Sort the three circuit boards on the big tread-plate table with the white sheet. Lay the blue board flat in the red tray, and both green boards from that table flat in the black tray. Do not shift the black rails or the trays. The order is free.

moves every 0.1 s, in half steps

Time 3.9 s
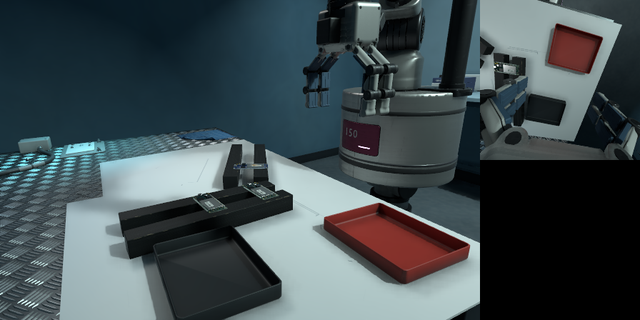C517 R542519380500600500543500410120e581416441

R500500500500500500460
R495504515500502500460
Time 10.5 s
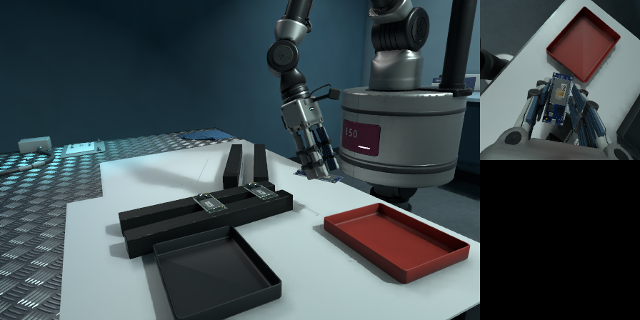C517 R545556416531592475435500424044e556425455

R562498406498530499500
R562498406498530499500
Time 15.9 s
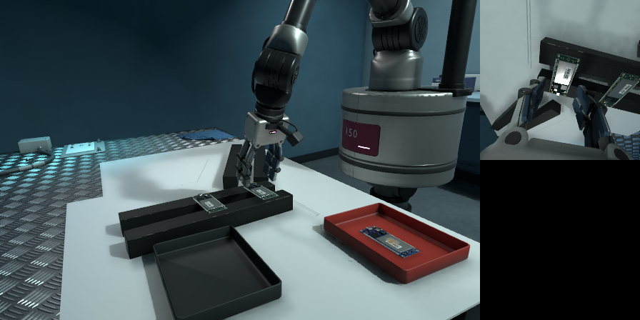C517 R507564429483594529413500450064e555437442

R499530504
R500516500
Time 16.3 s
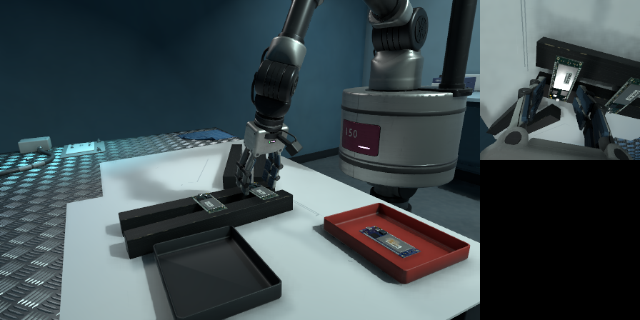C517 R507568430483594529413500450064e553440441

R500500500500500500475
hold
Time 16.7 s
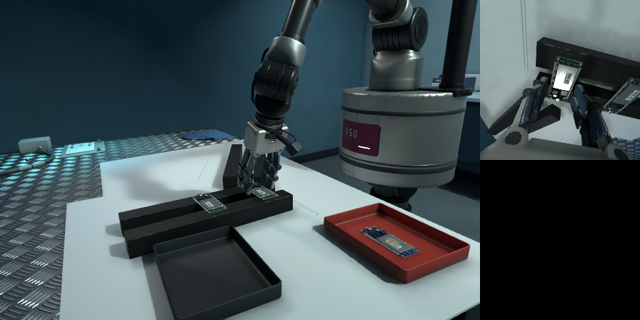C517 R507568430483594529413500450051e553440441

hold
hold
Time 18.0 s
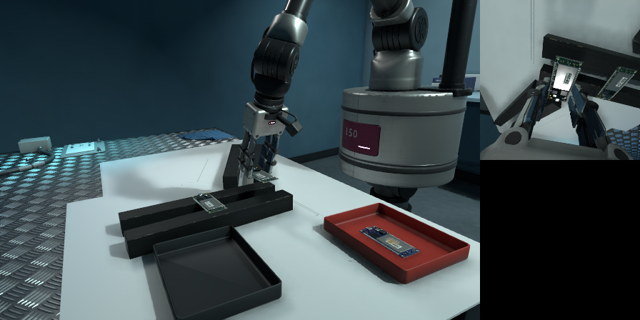C517 R507558430483594529413500450044e557433443

R494496486500490500500
R487490469500480500500
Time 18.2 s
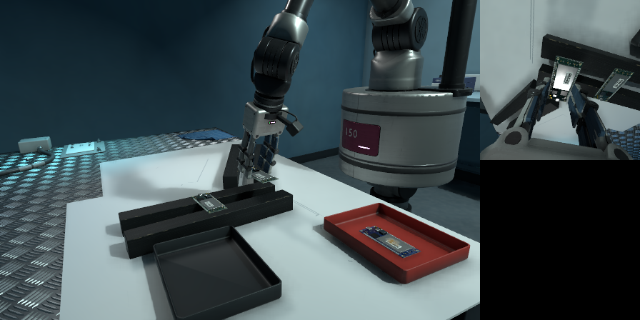C517 R506557429482594529415500448044e557433443

R482492452500472500500
R478496445500466500500
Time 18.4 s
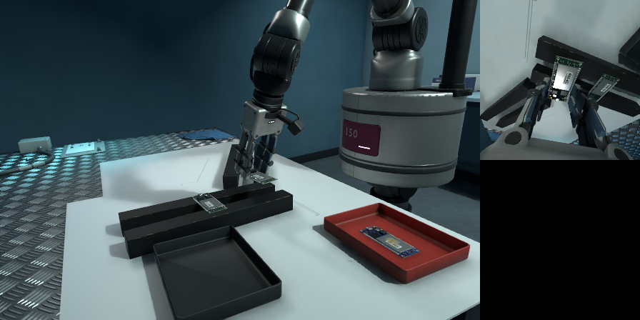C517 R505556424480594527420500440044e558433442

R473498439500462500500
R473500439499462502500
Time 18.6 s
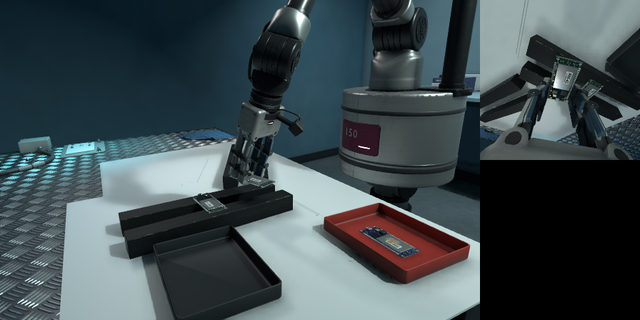C517 R502556417476594524429500429044e558435440

R473502439499462502500
R473500439500462500500
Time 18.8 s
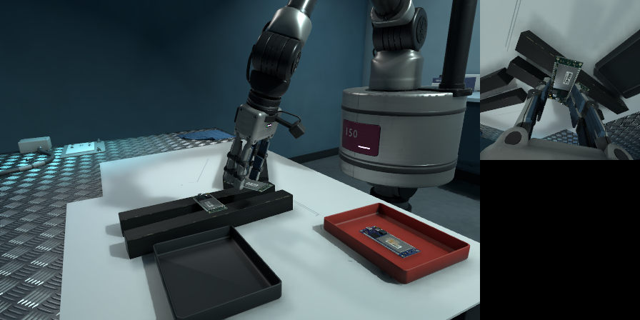C517 R498556409472594520443500418044e558438438

R473500439500462500500
R473500439497462501500
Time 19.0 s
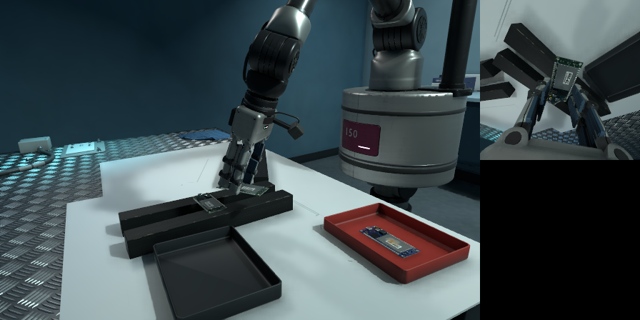C517 R495556403470594516455501411044e558440436

R473500439497462501500
R473498439500462500500
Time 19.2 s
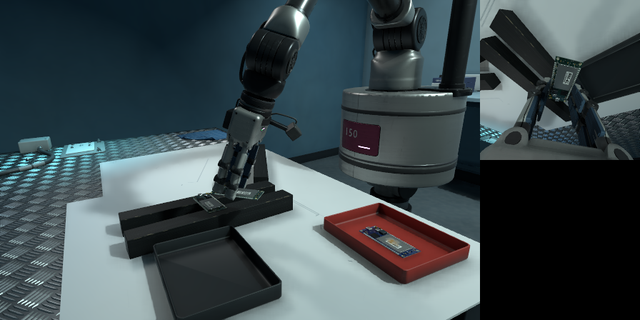C517 R493556398468594512464500407044e558442435

R473500439500464500500
R473500439499464502500
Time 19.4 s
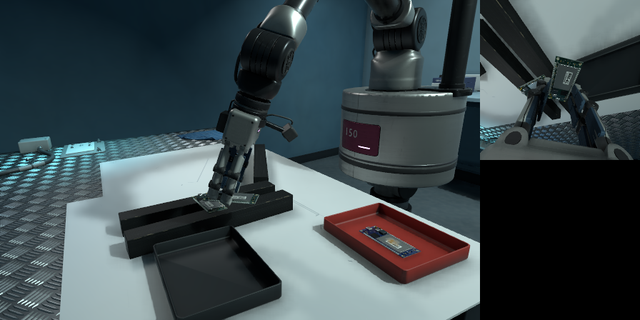C517 R490556390467594507480500402044e557446433

R473500441499462502500
R473500441498462499500
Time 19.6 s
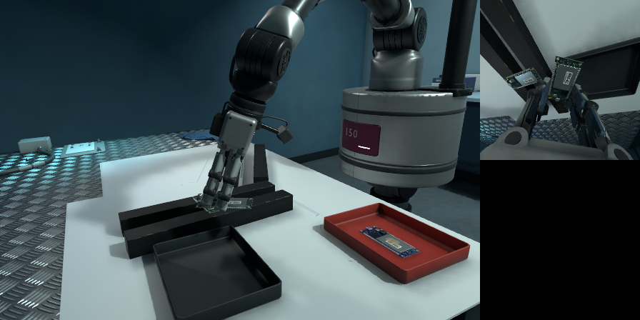C517 R487556383465594502495501400044e556449432

R471506440498462499500
R472512443500462500500
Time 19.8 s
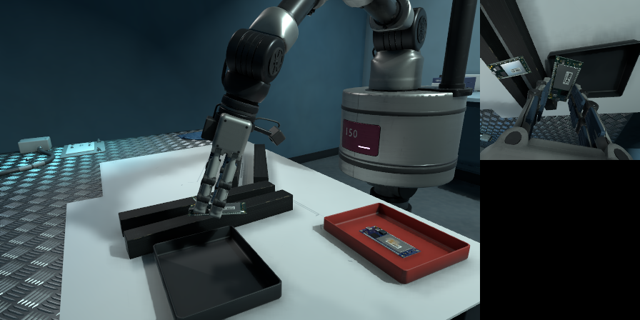C517 R484557377466594498508500400044e555454430

R473524445499462502500
R478534451497464501500
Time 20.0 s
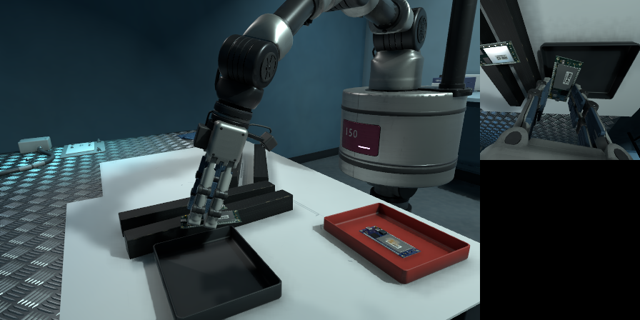C517 R481560371467594493522501403044e554461429

R482546465498464499500
R488550479498468499500
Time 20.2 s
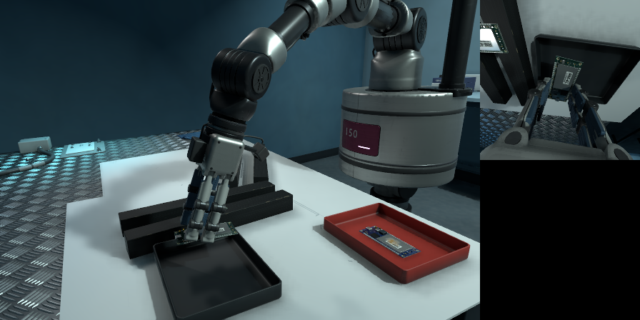C517 R480563369468594490532500405044e553468429

R492552491499478502500
R497548497499488502500
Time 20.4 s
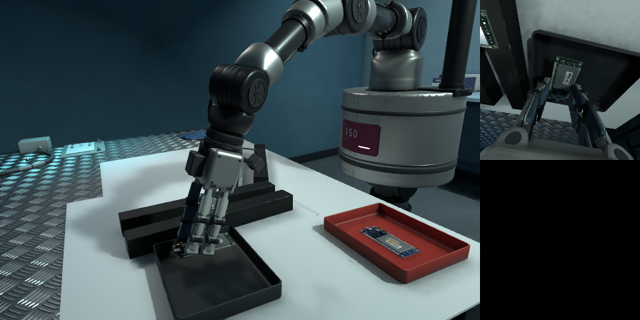C517 R479569367469594487540500408044e552474429

R501542498500494500500
R500532500
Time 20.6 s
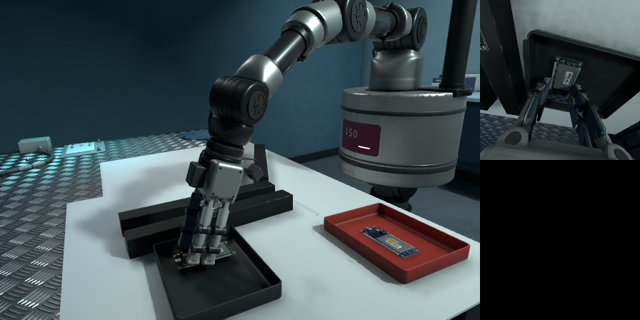C517 R479574367469594486543500409044e551478429

R500516500
R500504500500500500515
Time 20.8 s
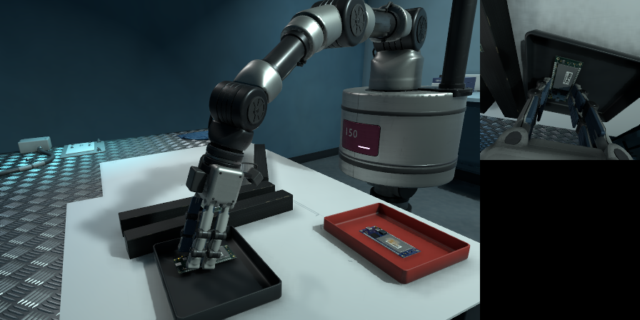C517 R479576367469594486543500409044e551480429

R502502501500500500510
hold
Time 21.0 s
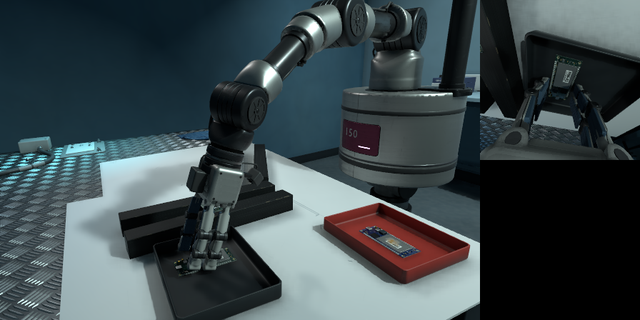C517 R479576367469594486543500410054e551480429

R500500500
hold
hold
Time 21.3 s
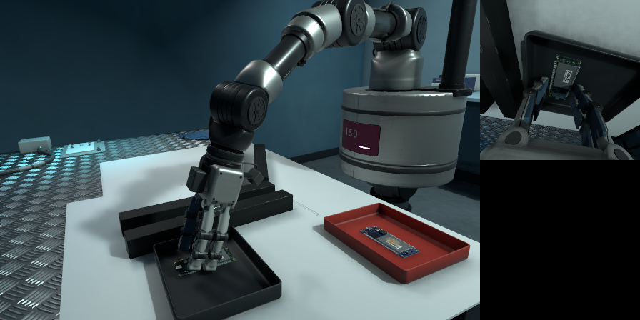C517 R479576367469594486543500410054e551480429

hold
R500478500500502500500
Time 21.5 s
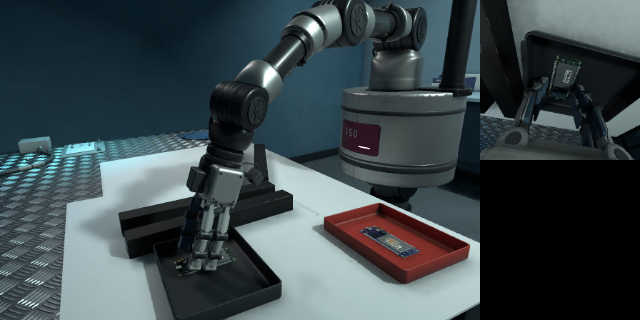C517 R479576367469594486542500409054e551480429

R500454500500508500500
R500444500499518502500
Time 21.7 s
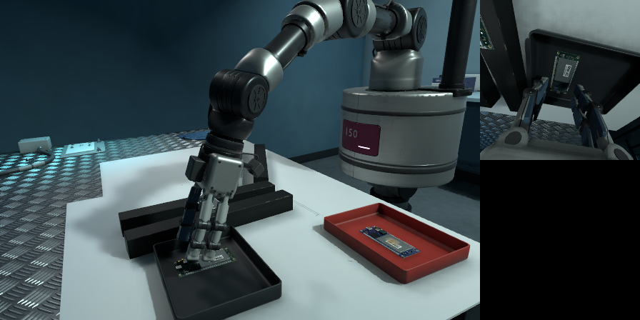C517 R479570367468594487539500408054e552476429

R503452503499530504510
R502456507499536504500
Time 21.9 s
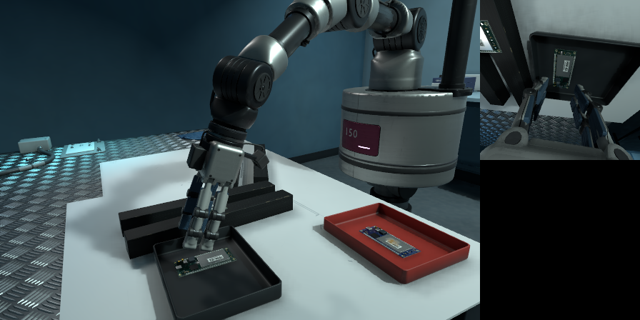C517 R479565367465593490527500404055e553471428

R501454511499538504500
R502458520499538502500
